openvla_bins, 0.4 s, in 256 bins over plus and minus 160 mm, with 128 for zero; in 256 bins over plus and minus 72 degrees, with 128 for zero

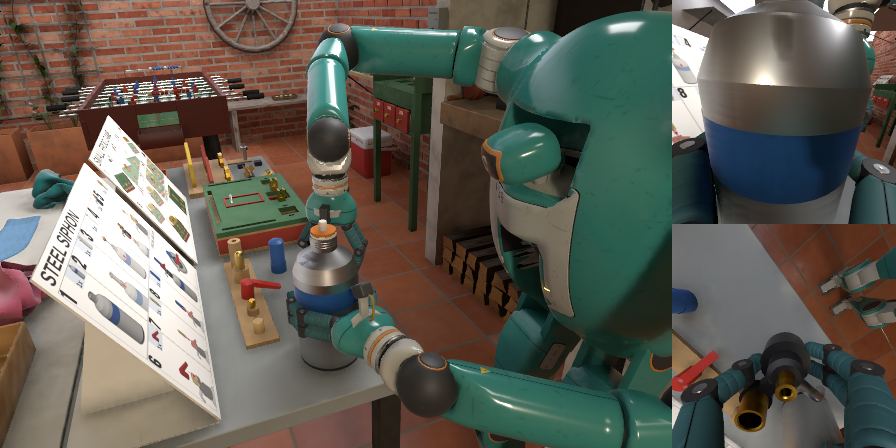R -5 75 847, 3 90 43, 96 9 -26, 42, tips 0 -29 145, 12 29 146, -12 30 146. L -24 109 716, -56 -34 76, 83 -28 49, 74, tips 0 46 145, 12 -45 146, -12 -45 146. Base. Camera 501, -4 -90 -43

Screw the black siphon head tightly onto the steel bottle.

123 76 75 127 91 110 56 128 128 128 128 128 128 128 128 128 128 128 128 128 128 128 118 128 128 128 128 128 128 128 128 128 128 128 128
